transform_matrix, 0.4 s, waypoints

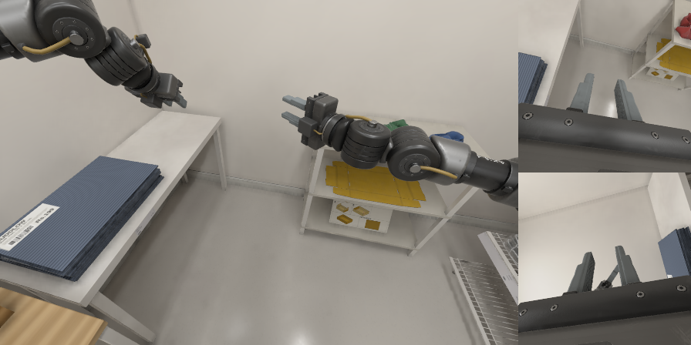R 645 -20 455, 73 68 -2, -1 -1 -100, 32. L 681 283 441, 70 -7 -71, -12 -99 -2, 32. Base. Head 5 42. Camera 134 7 697, 74 7 -67, 9 -100 0
right matrix: 0.684 -0.013 0.729 0.645 -0.729 -0.012 0.684 -0.020 0.000 -1.000 -0.017 0.455; gripper: 0.032
left matrix: 0.702 -0.121 0.702 0.681 -0.098 -0.993 -0.072 0.283 0.705 -0.018 -0.709 0.441; gripper: 0.032
base: 0.000 0.000 0.000
head: 0.088 0.735

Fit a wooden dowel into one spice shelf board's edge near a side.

right matrix: 0.684 -0.012 0.730 0.645 -0.730 -0.011 0.684 -0.018 0.000 -1.000 -0.016 0.455
left matrix: 0.702 -0.121 0.702 0.679 -0.098 -0.992 -0.073 0.285 0.706 -0.017 -0.708 0.441
base: 0.023 0.002 0.192
head: 0.086 0.735
